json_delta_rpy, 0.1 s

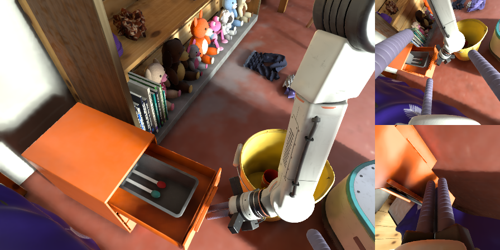R 644 -223 237, 65 -26 -72, -67 26 -70, 8. L 569 -20 558, -16 -88 -44, -93 29 -23, 116. Camera 744 -20 940, -13 -60 -79, -97 24 -3

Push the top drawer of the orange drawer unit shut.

{"right": {"position": {"x": 14.9, "y": -13.6, "z": -0.1}, "grip": 0.00}}
